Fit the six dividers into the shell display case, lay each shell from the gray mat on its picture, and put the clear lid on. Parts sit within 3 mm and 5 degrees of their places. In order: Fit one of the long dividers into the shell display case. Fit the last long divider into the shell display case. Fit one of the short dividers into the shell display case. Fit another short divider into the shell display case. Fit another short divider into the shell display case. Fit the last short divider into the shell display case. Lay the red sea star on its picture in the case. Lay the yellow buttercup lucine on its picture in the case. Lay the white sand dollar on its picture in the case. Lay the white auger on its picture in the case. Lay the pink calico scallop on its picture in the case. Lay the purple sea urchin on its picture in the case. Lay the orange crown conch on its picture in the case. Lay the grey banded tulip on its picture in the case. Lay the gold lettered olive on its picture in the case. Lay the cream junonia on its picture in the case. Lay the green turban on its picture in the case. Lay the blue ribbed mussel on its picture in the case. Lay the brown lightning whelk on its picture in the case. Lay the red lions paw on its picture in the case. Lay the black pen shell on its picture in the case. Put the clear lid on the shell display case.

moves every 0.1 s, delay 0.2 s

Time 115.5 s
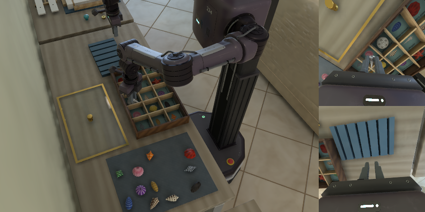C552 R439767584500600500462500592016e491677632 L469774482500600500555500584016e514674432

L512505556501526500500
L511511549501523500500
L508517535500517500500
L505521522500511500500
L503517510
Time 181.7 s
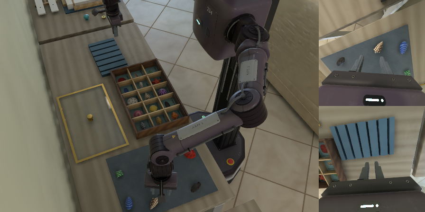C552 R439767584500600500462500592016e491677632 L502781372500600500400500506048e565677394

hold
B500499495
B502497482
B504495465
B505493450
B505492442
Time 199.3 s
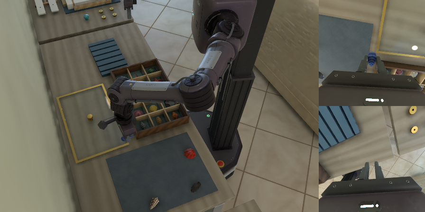C552 R454767623500600500488500599016e517677654 L466774431500600500462500592025e529672404

L496499565501536500500e462496528
L497500565501537500500e461496534
L497499565500537500500
L497499565500536500500
L497500564501536500500
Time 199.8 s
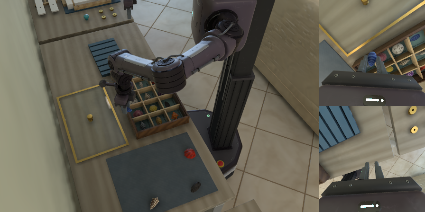C552 R454767623500600500488500599016e517677654 L462774468500600499532501595025e508670417

L496500563501536500500
L497504558501533500500e475498550
L498510551501529500500e480503548
L498517537500521501500
L499521522500513501500
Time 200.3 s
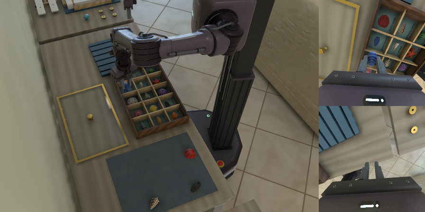C552 R454767623500600500488500599016e517677654 L459776503500600500584500554025e490669443

L500517510501506500500
L501511502501502500500
L501505499
hold
hold
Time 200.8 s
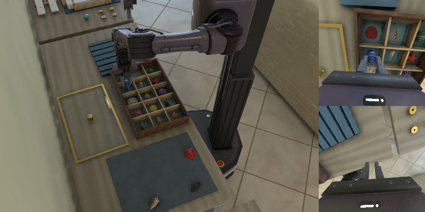C552 R454767623500600500488500599016e517677654 L458785512500600500593500538025e485674455

hold
hold
L501499498
L501499497
hold
hold
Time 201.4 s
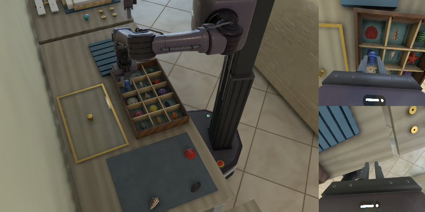C552 R454767623500600500488500599016e517677654 L458785512500600500593500538025e485674455

hold
L501504499
L501509499
L501513499
L501516499
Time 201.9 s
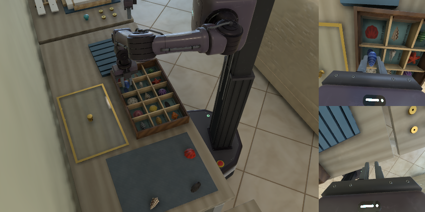C552 R454767623500600500488500599016e517677654 L458786511500600500593500538025e485674455

L501515499
L501513499
L501509499
L501504499500500501510
L501501499500500501508
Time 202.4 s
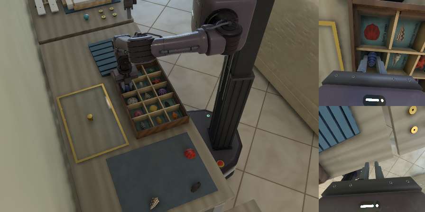C552 R454767623500600500488500599016e517677654 L458794511500600500593500538025e485680457

L502500499500500500500
hold
hold
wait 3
L501491500
L501482500
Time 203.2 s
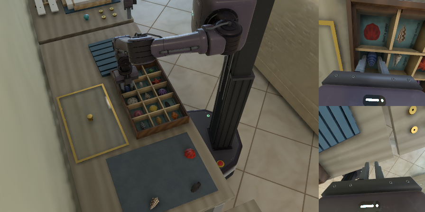C552 R454767623500600500488500599016e517677654 L458795511500600500593500538033e485680457

L501472499
L502466496500499500500
L505466485500494500500
L508471472500488500511
L511481457500481500500
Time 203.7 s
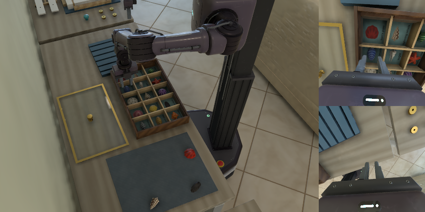C552 R454767623500600500488500599016e517677654 L458784511500600500592500538033e486674454

L514491446500475500500e521494454
L516497440500473499500e527498450
L517499438500473500500e532499452
L517500438500472500500
L516499439500472500500
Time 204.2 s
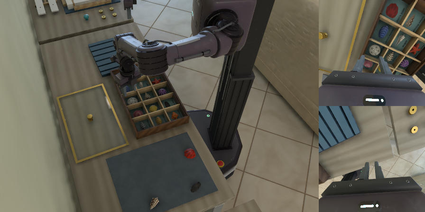C552 R454767623500600500488500599016e517677654 L465775487500600500571500570044e497668430

L516499440500473500500e544510461
L517500439500473500500e546513466
L517501438500472499500e549510470
L516500437500472500500e548508477
L516500438499473500500e544507483
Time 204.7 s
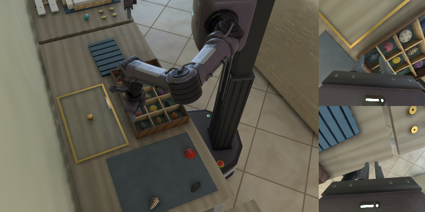C552 R454767623500600500488500599016e517677654 L474774453500600500525500597044e522671407

L516499439499473500500
L516500439500472500500
L516499439500472500500
L516499439500473500500
L516500439499473500500
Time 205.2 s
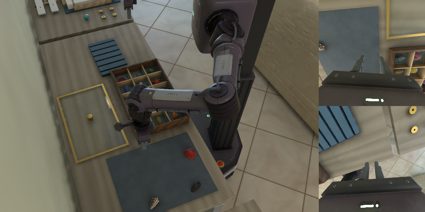C552 R454767623500600500488500599016e517677654 L483775419500600500471499596044e549676398

L516500440499472499500
L515500442500473500500
L514502447500476500500
L513505454499479500500
L509511467499485500500
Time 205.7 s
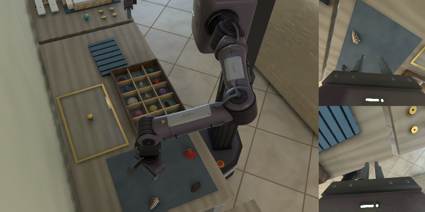C552 R454767622500600500488500599016e517677654 L493775385500600501426499568044e560679397

L506516480499491500500
L503514491499496500500
L501509498
hold
hold
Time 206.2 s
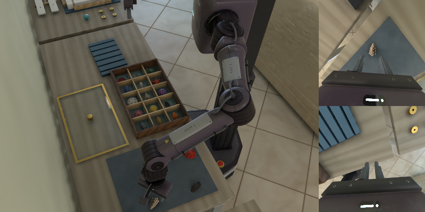C552 R454767622500600500488500599016e517677654 L497781369500600500412500547044e557679397

hold
hold
hold
L501499502
hold
L501499502
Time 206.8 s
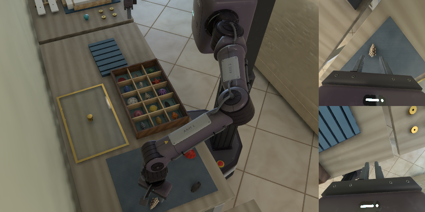C552 R454767622500600500488500599016e517677654 L497782369500600500412500547044e557679397

hold
hold
L500505500500499500500
L500512500
L499517500
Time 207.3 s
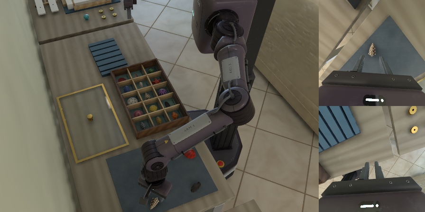C552 R454767622500600500488500599016e517677654 L497782369500600500412500547044e557679397

L499520500
L500519501
L501517501
L501511500
L501505501
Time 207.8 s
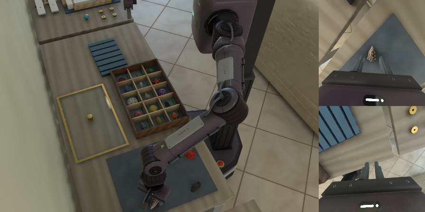C552 R454767622500600500488500599016e517677654 L496792369500600500411500547044e552681398

L501502501
hold
hold
L501498501500500500480
hold
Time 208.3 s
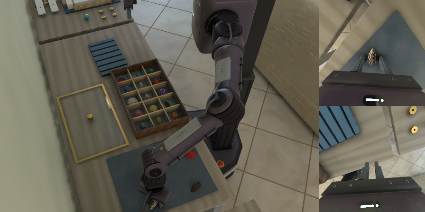C552 R454767622500600500488500599016e517677654 L497796369500600500411500547044e550682398

hold
hold
hold
hold
hold
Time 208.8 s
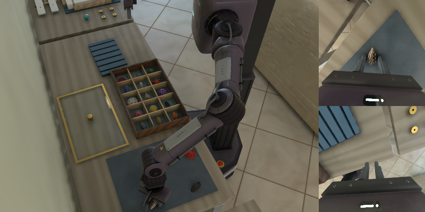C552 R454767622500600500488500599016e517677654 L497796369500600500411500547030e550682398

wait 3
L501491500
L501482501
L501471503500501500500
L500464507500503500500
L498464521500508500500
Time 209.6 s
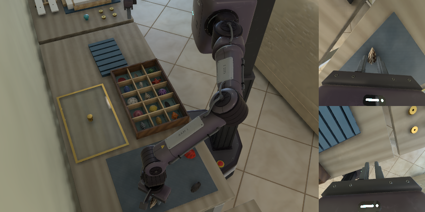C552 R454767622500600500488500599016e517677654 L497790369500600500412500547028e552681398

L496469537500514500500
L494479551500520500500
L493488560500523500500
L492495563500525500500
L492499563501525499500
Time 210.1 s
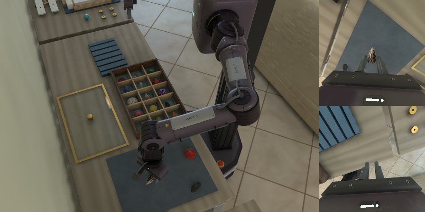C552 R454767622500600500488500599016e517677654 L494775388500600499426500568028e562679397

L492500563501525499500
L492499563501525500500
Re499500499 L493499563501525500500e467495503
L492499563500525501500e459494506
L492500563500525501500e454496511
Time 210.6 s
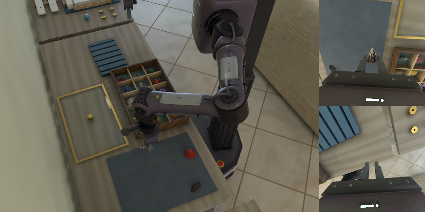C552 R454767622500600500488500599016e517677654 L488774423500600500467500594028e554679398

L493500563501525500500e450497515
L492499562501524500500e448496520
L492499562500524500500
L493499562500525500500
L492499563501525500500
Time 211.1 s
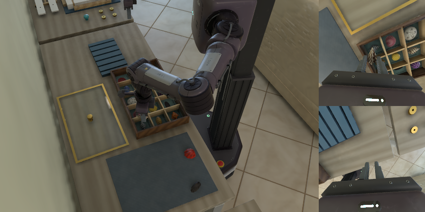C552 R454767623500600500488500599016e517678654 L482774458500600500515500599028e528676404

L492500563501525500500
L493500562500525500500e454499551
L493499562500525500500
L492499562501525500500
L493499561501525500500
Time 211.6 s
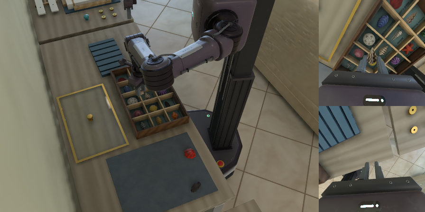C552 R454767623500600500488500599016e517678654 L477774493500600499559500580028e499676426

L493500560501524501500
L493505555500522501500
L494511547500519500500
L497517534501514500500
L498520520501509501500
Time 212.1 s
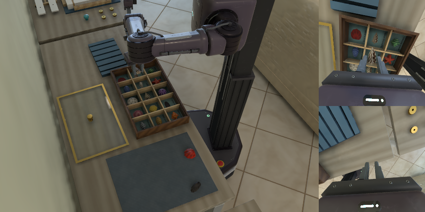C552 R454767623500600500488500599016e517678654 L471776526500600499589500546028e485678457

L499516508
L500510501
hold
hold
hold
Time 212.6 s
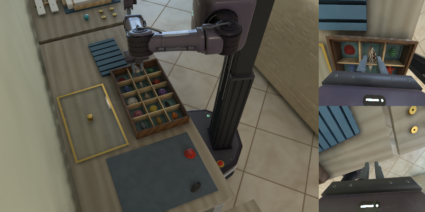C552 R454767623500600500488500599016e517678654 L470784534500600500593500536028e483683469

hold
hold
L501500497
hold
hold
hold
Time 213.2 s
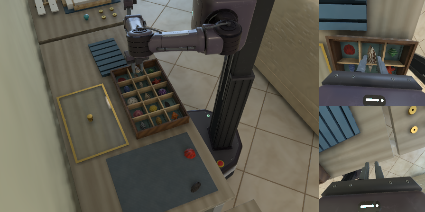C552 R454767623500600500488500599016e517678654 L470784534500600500593500536028e483683469

L502503499
L502508499
L501513499
L500516499
L501515499
